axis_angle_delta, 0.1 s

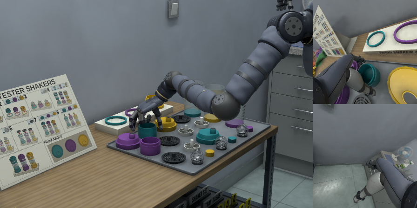R 589 -31 449, 0 0 -100, 100 0 0, 96, tips 15 -12 123, 21 106 124, 4 106 125, -13 107 122, -28 104 102. L 342 646 43, 0 0 -100, -18 -98 0, 92, tips 15 7 124, 24 -100 126, 6 -100 125, -10 -41 66, -21 -39 59. Base. Camera -1439 1007 738, 93 -21 -31, -22 -98 0

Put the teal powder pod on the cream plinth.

right position: 0.0 0.0 0.0
left position: -0.1 0.0 -0.7; rotation: 0.98 0.14 -0.11 0.2; gripper: 7.0; thumb: 0.0 -1.2 0.0; index: 0.0 1.1 0.0; middle: 0.0 1.2 0.0; ring: 0.0 0.0 -0.1; little: 0.0 0.0 0.0
base: 0.0 0.0 0.0
